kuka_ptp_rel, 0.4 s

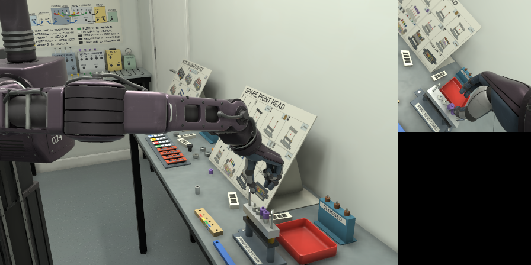R joints 101 28 -111 85 87 -41 22, 590 -24 171, -1 -2 -100, 76 65 -2, 27, tips 12 19 104, 20 59 106, 6 59 105, -8 34 55, -18 32 50. Torso joints 718. Base. Camera 603 -789 559, -18 93 -33, 98 18 -3

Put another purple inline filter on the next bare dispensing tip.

PTP_REL {A1 5.48, A2 -0.40, A3 -3.60, A4 9.61, A5 -12.09, A6 -4.81, A7 27.85}
GRIP(27.4)
